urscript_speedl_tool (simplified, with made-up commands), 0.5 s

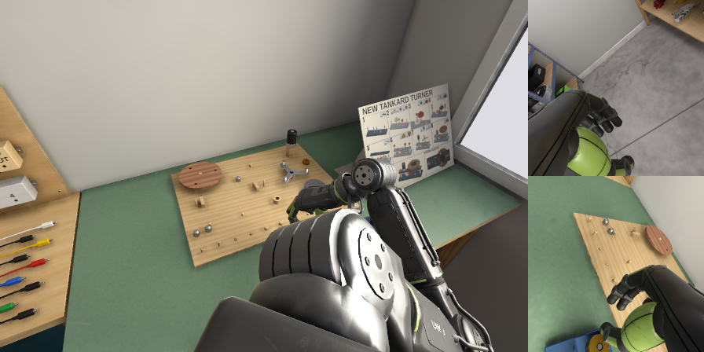R 106 510 411, -3 100 0, -91 -2 41, 25, tips 17 30 124, 24 70 125, 6 70 125, -10 40 66, -21 39 60. L -374 312 -514, -1 100 0, 91 1 42, 41, tips 15 -19 124, 21 -75 125, 4 -75 125, -13 -75 121, -28 -76 109. Base. Head -70 40. Camera 596, 0 64 77, 100 0 0

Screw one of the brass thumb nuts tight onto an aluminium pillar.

right: speedl(in_tool([-0.010, -0.046, -0.002, 0.00, 0.00, 0.00]), a=5)
right: rq_move(172)
right: set_thumb([0.001, -0.012, 0.000])
right: set_index([0.000, 0.000, 0.000])
right: set_middle([0.000, 0.000, 0.000])
right: set_ring([0.000, 0.000, 0.000])
right: set_little([0.000, 0.000, 0.000])
left: speedl(in_tool([0.000, 0.002, -0.001, 0.00, 0.00, 0.00]), a=5)
left: rq_move(148)
left: set_thumb([0.000, 0.000, 0.000])
left: set_index([0.000, 0.000, 0.000])
left: set_middle([0.000, 0.000, 0.000])
left: set_ring([0.000, 0.000, 0.000])
left: set_little([0.000, 0.000, 0.000])
set_base([0.000, 0.000, 0.000])
set_head([0.00, 0.00])
